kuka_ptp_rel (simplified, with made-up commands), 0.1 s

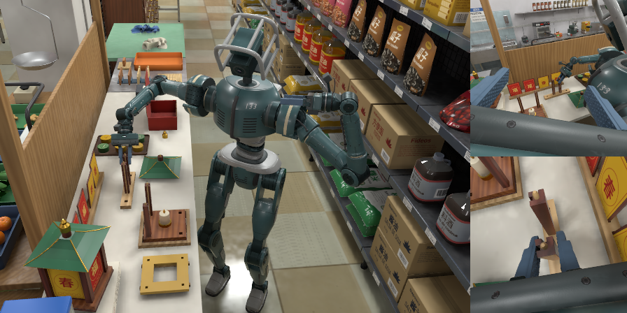R joints 113 120 -121 124 -83 50 -35, 341 -414 141, 56 36 -74, 54 -84 0, 24. L joints 34 61 38 128 -39 76 -21, 236 233 548, 24 -97 -7, -93 -20 -32, 110. Torso joints 457. Base. Camera 1482 619 1154, -76 -35 -55, -43 90 4

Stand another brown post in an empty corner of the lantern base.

R: GRIP(9.5)
